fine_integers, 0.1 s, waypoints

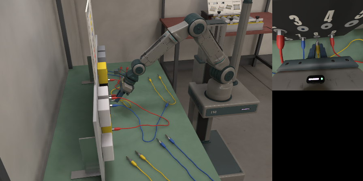R 128 -630 84, 1 -55 -83, -100 0 -1, 14. Base. Camera 1259 -644 821, -85 9 -52, 12 99 -2
12817,-63023,8434,18919,-18888,5819,1354,0,0,0

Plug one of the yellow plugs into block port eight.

12781,-65655,8451,18630,-18956,5933,0,-2,-5,5
